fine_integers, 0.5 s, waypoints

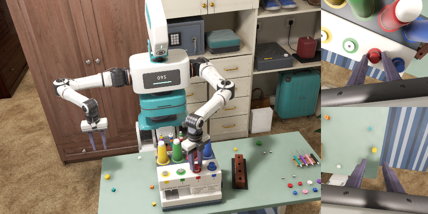R 342 -376 232, 0 0 -100, 0 -100 0, 45. L 579 93 227, 0 0 -100, -51 86 0, 38. Base. Camera 1663 -105 1270, -84 5 -54, 11 99 -9
34213,-37576,23168,31370,-69,59,4505,57886,9268,22669,8371,-30274,6,3812,0,0,0

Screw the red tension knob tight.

34183,-37594,23168,31388,-47,89,4505,57932,9318,22712,19056,-24972,29,2012,3,-2,0
